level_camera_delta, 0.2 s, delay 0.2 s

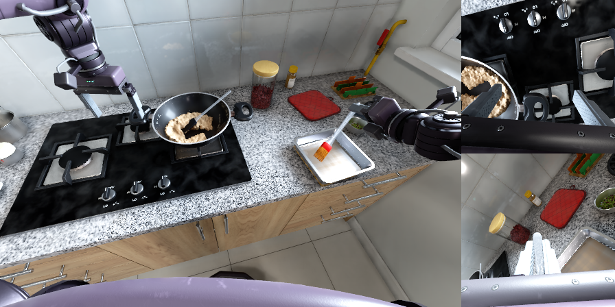R 346 332 412, -14 43 89, 76 62 -18, 12. L -305 330 401, 0 100 0, -100 0 5, 110. Base. Camera 543, 0 79 62, 100 0 0

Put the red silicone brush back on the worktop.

R486513510479517519488 L500500500 B500500500
